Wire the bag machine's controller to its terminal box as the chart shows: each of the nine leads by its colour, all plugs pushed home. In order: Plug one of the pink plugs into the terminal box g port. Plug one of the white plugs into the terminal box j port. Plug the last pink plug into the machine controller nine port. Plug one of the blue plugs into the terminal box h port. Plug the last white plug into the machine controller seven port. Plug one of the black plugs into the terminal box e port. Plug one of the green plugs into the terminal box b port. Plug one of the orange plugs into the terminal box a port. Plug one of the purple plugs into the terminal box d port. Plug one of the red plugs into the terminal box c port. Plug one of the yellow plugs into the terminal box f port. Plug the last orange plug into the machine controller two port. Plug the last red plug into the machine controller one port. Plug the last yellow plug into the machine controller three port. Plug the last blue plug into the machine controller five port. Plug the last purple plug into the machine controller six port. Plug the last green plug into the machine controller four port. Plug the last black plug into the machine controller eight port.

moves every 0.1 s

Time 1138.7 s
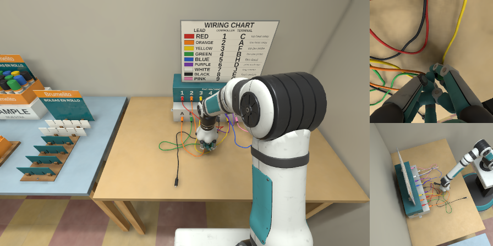C545 R527674378507600498503498400015t500525605i510493647m509505645r505489624l524509579e537546303 E500545

R503505499
R503504499
R502503499t500503494
R502502499t500503494
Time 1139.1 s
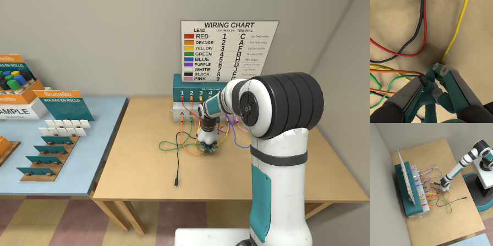C545 R528676378507600498503498400015t500525604i510493647m509505645r504490625l523510579e538546304 E500545

hold
Rt500503494
Rt500503495
hold
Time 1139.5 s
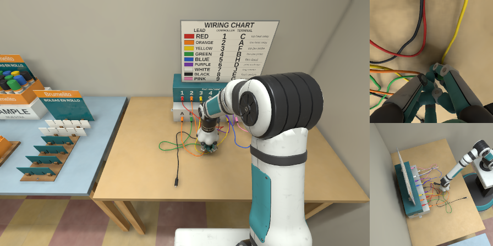C545 R528677378507600498503498400015t500525606i510493647m509505645r505489624l524509579e538547304 E500545

hold
Rt500503494i508502500m500508501
Rt500503494
Ri507501500m500508500
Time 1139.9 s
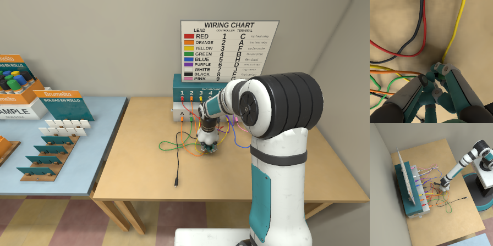C545 R528677378507600498503498400017t500525605i515494647m509509645r505490625l523510579e538547304 E500545

Rt500503494i507500500m502506500
Rt500503495i507500500m503506500
Ri507500500m505506501
Ri507500499m505507501
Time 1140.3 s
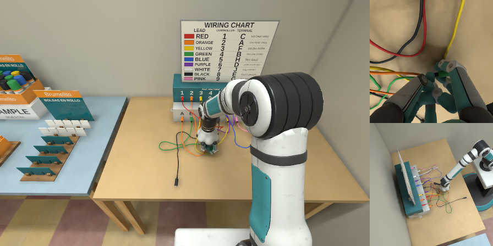C545 R528677378507600498503498400021t500525605i522494647m511516645r504490625l523510579e538547304 E500545

Rt500503494i506498499m506507502
Rt500503493i505497499r507494488
Rt500503494i502498500
Ri500499500
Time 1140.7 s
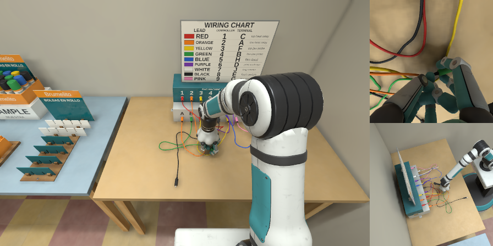C545 R528677378507600498503498400026t500525604i528491646m516521646r504490625l523510579e538547304 E500545

hold
hold
R499499498t500503494
R498499497t500503495
R498499498r507494488
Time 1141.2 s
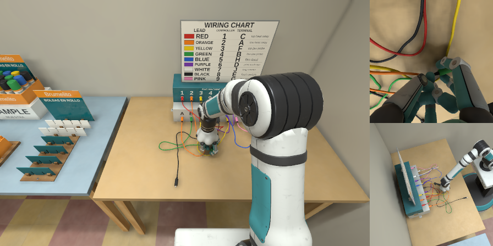C545 R528677378507600498502498400027t500525606i528491646m517522647r505490624l524509579e537546304 E500545

hold
R501499499
Rm499501500
hold
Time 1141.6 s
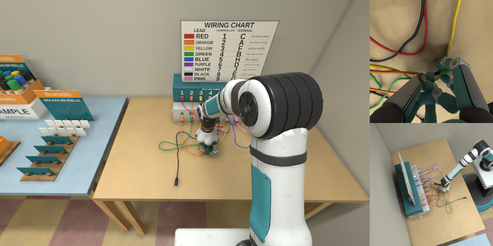C545 R527677378507600498503498400027t500524607i528491646m517522647r505489624l524509578e537546304 E500545

R500499500500502500500
R498499501500504499500
R497499502500505498500
R497499503500506498500
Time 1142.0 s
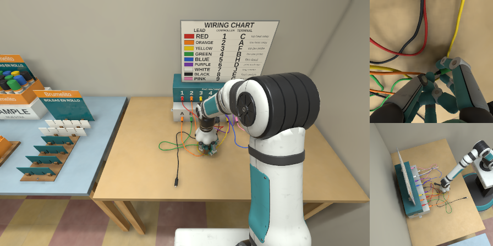C545 R526676378508600497497497400027t500525605i528491646m516523647r504490624l523509578e536547305 E500545

R498499502499504499500
R499499500499502499500
R500499499
hold
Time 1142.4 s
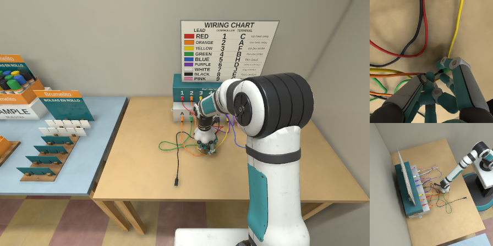C545 R526677379510599496493496400027t500525607i528491646m516523647r505489624l524509578e536548306 E500545

hold
hold
hold
Ri494502500m497495500
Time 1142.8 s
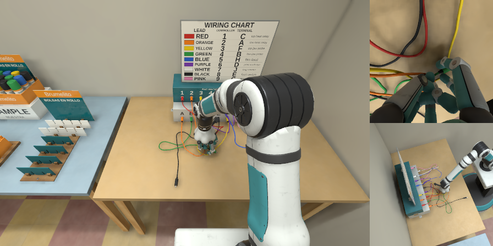C545 R526677379510599496493497400027t500525605i528491646m516523647r504490624l523509578e536548306 E500545

hold
Rm497496500
hold
hold
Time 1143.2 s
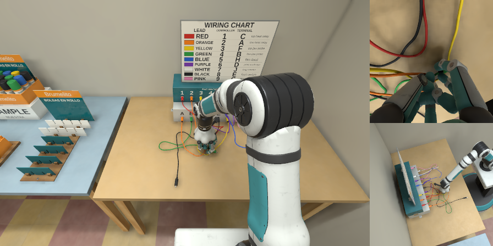C545 R526677379510599496493497400023t500525606i522493646m514518647r504489624l523509578e536548306 E500545

hold
hold
hold
hold
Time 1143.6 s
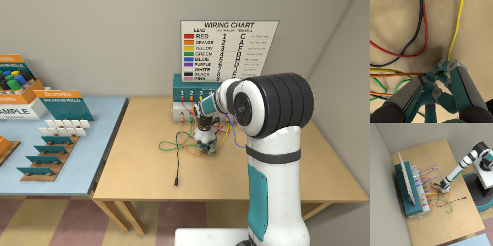C545 R526677379510599496493497400023t500525605i522493646m513518647r504490624l523509578e536548306 E500545

R502498499
R503497499
R503497499
R503497500
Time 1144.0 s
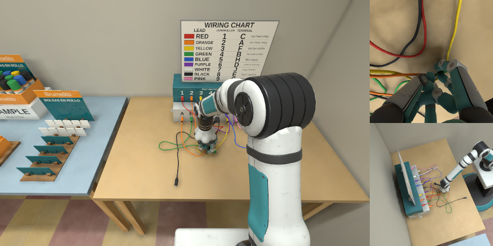C545 R526676379510599496493497400023t500525606i522493646m513518647r504489624l523509578e536547305 E500545

hold
R501499499
hold
hold
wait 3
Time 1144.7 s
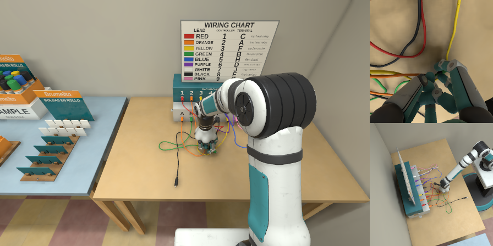C545 R526676379510599496493497400023t500525605i522493646m513518647r504490624l523509578e536547305 E500545

R501500499499500498500
R500500499498500495500
R500500500498500494500
R500501500498500493500
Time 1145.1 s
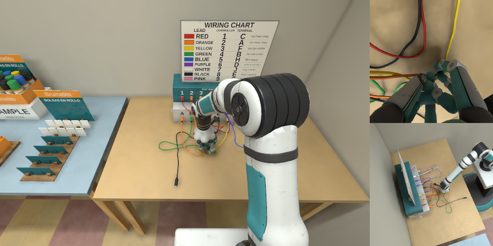C545 R526676379516599494493495400023t500525607i522493646m513518647r505489624l524509578e535549307 E500545

R501501499498500493500
R500500499498500494500
hold
hold
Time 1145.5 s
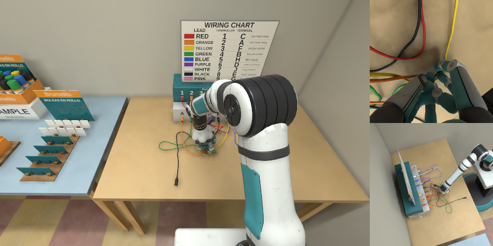C545 R526676379524597491492493401023t500525605i522493646m513518647r504490624l523509578e532550309 E500545

R501499499500500500500
hold
hold
hold
hold
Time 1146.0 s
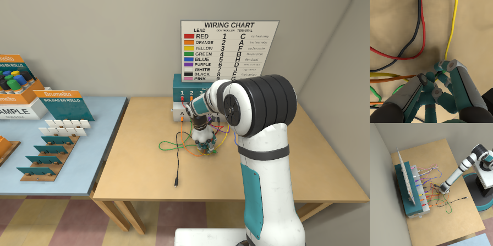C545 R526676379524597491492492401023t500525607i522493646m513518647r505489624l524509578e532550309 E500545

hold
R501498498
hold
hold
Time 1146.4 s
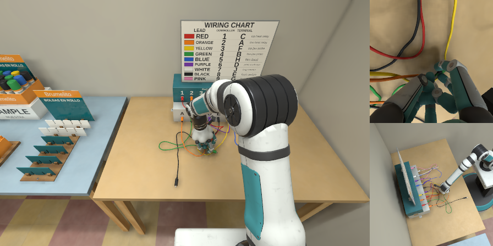C545 R526676379524597491492492401023t500525605i522493646m513518647r504490624l523509578e532550308 E500545

hold
hold
hold
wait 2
Ri494502500m496495500
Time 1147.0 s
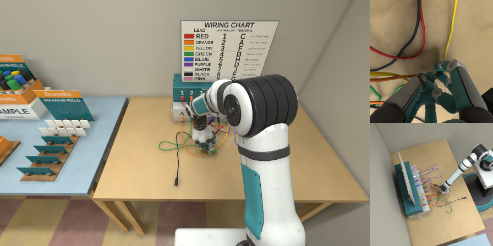C545 R526676379524597491492492401023t500524607i522493646m513518647r505489624l524509578e532550309 E500545

hold
Ri494502500m496495500
Ri494502500m496495499
Ri494502500m497494499
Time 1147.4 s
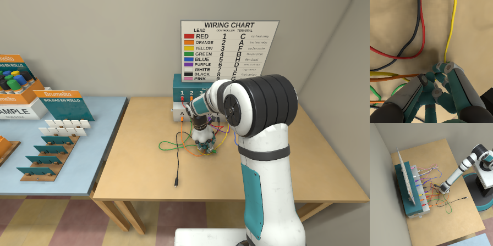C545 R526676379524597491492492401019t500525605i516495647m509514647r504490624l523509578e532550309 E500545

Ri494502500m497494499
Ri494503499m499493499
Ri494504499m500492499
Ri495506499m501491499
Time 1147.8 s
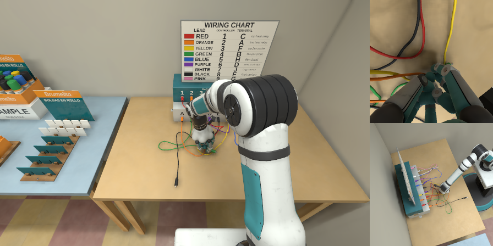C545 R526676379524597491492492401017t500525605i512494648m507512648r504490625l523509579e532550309 E500545

Rt500503494i494509497m502490498
hold
hold
R500493499
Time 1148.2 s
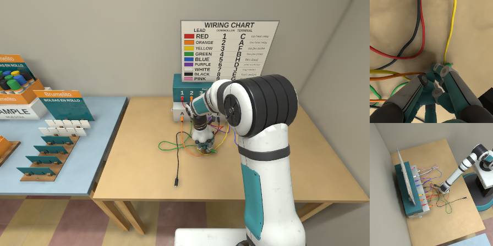C545 R526676379524597491492492401017t500525605i512494649m506511649r504490624l524510579e532550309 E500545

R499486498500500501500
R498483497500500502500
R497482496501501502500
R496482496501502502500
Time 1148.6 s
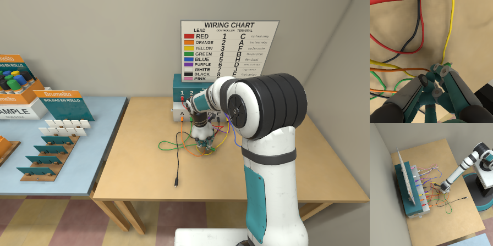C545 R525670378522597491492493401016t500525604i512494649m506511649r504490625l523510579e533547304 E500545

R495482496501502502500
R495483496501502503500
R495483495501503503500
R495484494501503502500
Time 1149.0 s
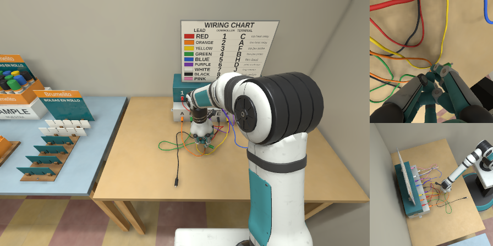C545 R522662376518598492488494401017t500525606i512494649m506511649r504490624l524509579e534544299 E500545

R494484495501502502500
R494484495500502503500
R495485496500503503500
R498491497
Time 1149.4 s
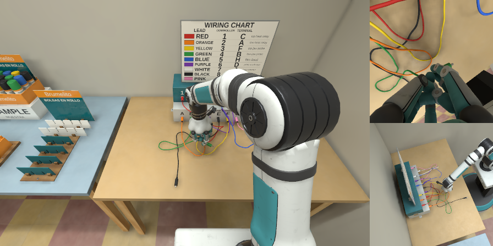C545 R519656375514599493485495401017t500525604i512494649m506511649r504490624l523510579e535542295 E500545

hold
hold
hold
hold
R501499499501500500500
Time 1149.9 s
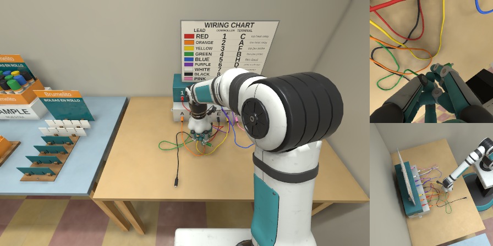C545 R519655374514599492485495401017t500525604i512494649m506511649r504490624l523510579e535542295 E500545

hold
hold
hold
R497495497500505500500
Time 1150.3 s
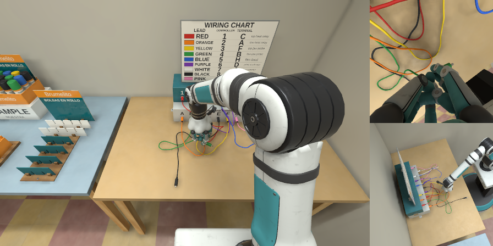C545 R519655374514599493485495401017t500525605i512494649m506511649r504490624l523510579e535542294 E500545

R493491495500511501500
R491489493500514501500
R490488492500515501500
R489487492501516501500
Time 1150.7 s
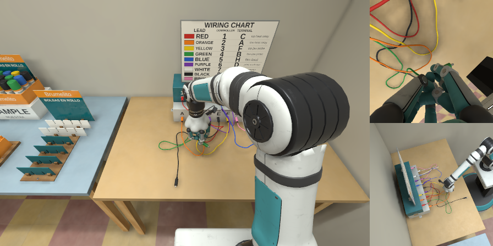C545 R515651372511599491466495406017t500525604i512494649m506511649r504490625l523510579e535541292 E500545

R489487492501516501500
R490488492500516501500
R491488493500516501500
R491489493500517500500
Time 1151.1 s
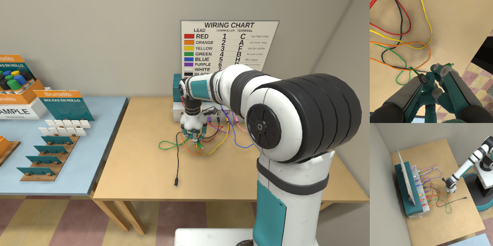C545 R510646369508599490444496417017t500525606i512494649m506511649r504490624l524509578e535539289 E500545

R491490494500518500500
R491490495500518501500
R492490496501518501500
R493491497501519500500
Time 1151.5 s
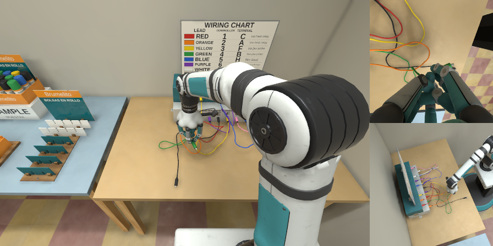C545 R506643367505599488426496433017t500525604i512494649m506511649r504490624l523510579e535539287 E500545

R493492497500520500500
R494493498500520501500
R495493498500520501500
R495493499500520500500
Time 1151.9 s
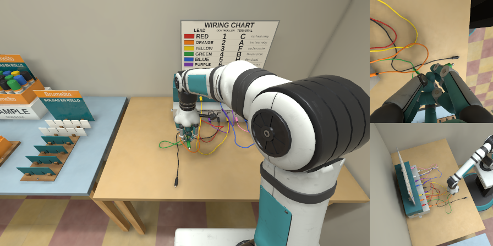C545 R502639367500599488407496462017t500525606i512494649m506511649r504490624l524509579e536538286 E500545

R495494499500521500500
R495494500500521500500
R495494500500521500500
R495495500500521501500
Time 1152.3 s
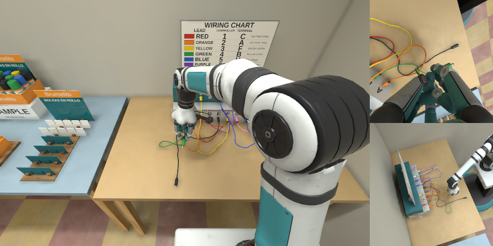C545 R500637367497599488400496494017t500525605i512494649m506511649r504490624l523510579e536538285 E500545

R496495500500520501500
R496494500500521500500
R496494500500521500500
R497495500500521501500
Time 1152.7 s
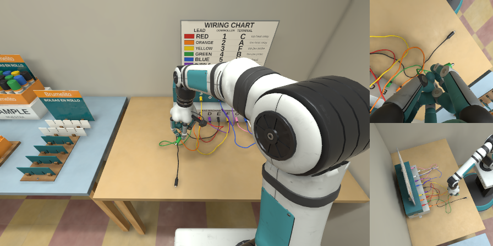C545 R497635367493599490403496526017t500525604i512494649m506511649r504490624l523510579e536538284 E500545

R498496501500521501500
R499496502500521500500
R499496502500522500500
R499496502500522501500
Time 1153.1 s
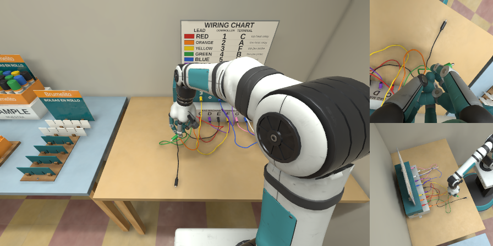C545 R496634369490599493417496556017t500525605i512494649m506511649r504490624l523510579e536537283 E500545

R500496503500521501500
R501496504499521501500
R502497504499521501500
R502497504500521500500
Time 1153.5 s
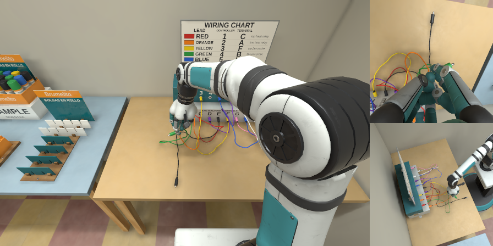C545 R496633371487599495439496579017t500525604i512494649m506511649r504490624l523510579e537537283 E500545

R502497505500521500500
R503497505500521501500
R503498505500521501500
R503498505501521501500
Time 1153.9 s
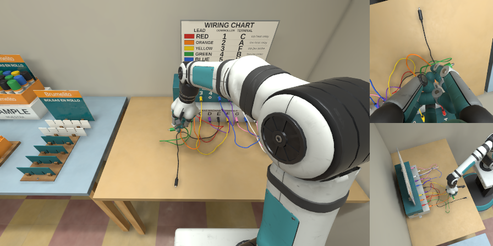C545 R496632373486599499468496595017t500525606i512494649m506511649r504490624l524509578e537537283 E500545

R503497506501521501500
R504497506500520501500
R505498506500520501500
R506499506500521501500
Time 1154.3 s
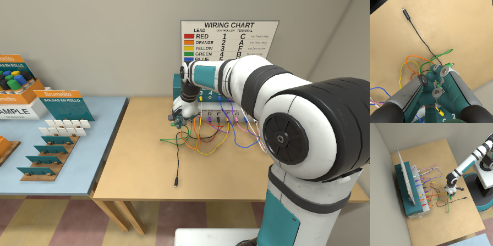C545 R497631377485599504499495600017t500525604i512494649m506511649r504490624l523510579e538537282 E500545

R506498505501520501500
R507498506501520500500
R509499506501520501500
R510500506501519501500
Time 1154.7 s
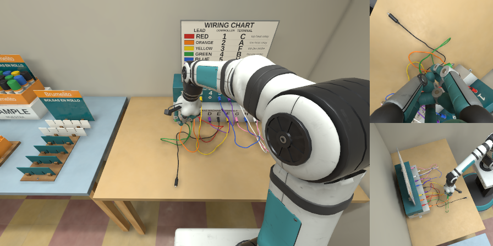C545 R500631380486599510530495595017t500525606i512494649m506511649r504489624l524509579e539537282 E500545

R511500506501518501500
R512500506501518501500
R512500505501517501500
R508499503501510500500
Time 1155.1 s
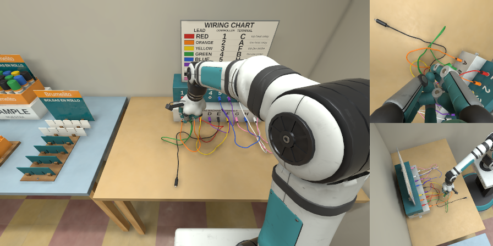C545 R505632383488598515555494583017t500525605i512494649m506511649r504490624l523510579e539536281 E500545

R503499500500503500500
hold
hold
hold
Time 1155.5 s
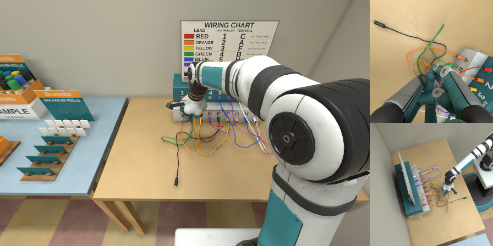C545 R505632383488598515557494582017t500525604i512494649m506511649r504490624l523510579e539536281 E500545

R507499502501507500500
R513500505501514501500
R515501507501517501500
R514501507501517501500
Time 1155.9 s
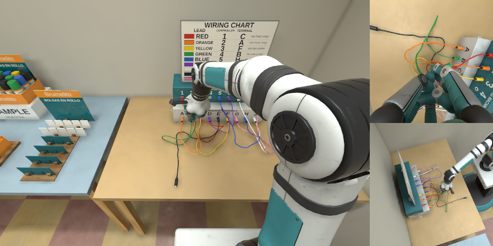C545 R510632386491598518573494568017t500525605i512494649m506511649r504490624l524509579e540536282 E500545

R514500507502517501500
R514500506502517500500
R513500506502515500500
R511500505501512500500
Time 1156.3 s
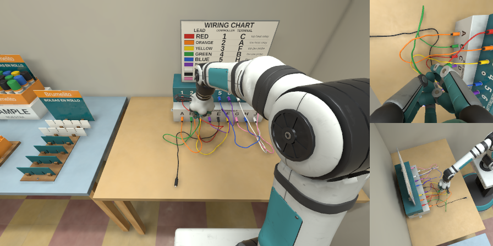C545 R516633389495597522587493549017t500525604i512494649m506511649r504490624l523510579e540537282 E500545

R507500502501507500500
R503499500
R501499499500501500500
R501499499
